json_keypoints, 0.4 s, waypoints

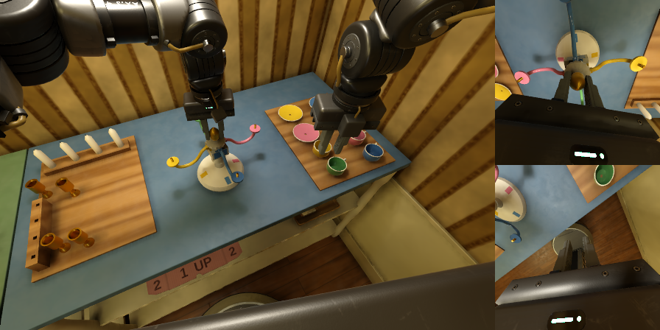R 410 -235 1011, 0 0 -100, -14 -99 0, 22. L 560 7 939, 0 0 -100, 1 100 0, 25. Base. Camera 123 -12 1378, 59 -9 -80, -16 -99 0
{"right": {"points": [410.0, -235.5, 1130.6, 413.1, -214.4, 1010.6, 407.2, -256.1, 1010.5]}, "left": {"points": [560.6, 7.0, 1058.7, 560.6, 29.2, 938.6, 560.4, -16.2, 938.8]}, "base": [0.0, 0.0, 0.000]}

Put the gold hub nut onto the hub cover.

{"left": {"points": [561.0, 7.1, 1055.1, 562.1, 16.8, 935.1, 559.6, -3.2, 935.1]}, "base": [0.1, 0.0, 0.000]}
